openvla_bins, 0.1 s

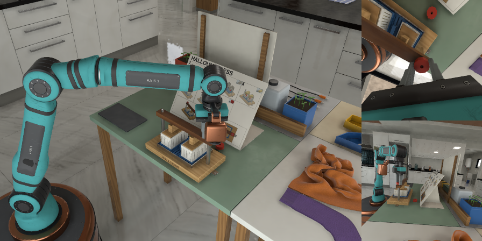R 107 50 1192, 0 81 58, 100 -3 4, 36. Camera 913, 0 -81 -59

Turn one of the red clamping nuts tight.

128 128 128 128 161 150 1
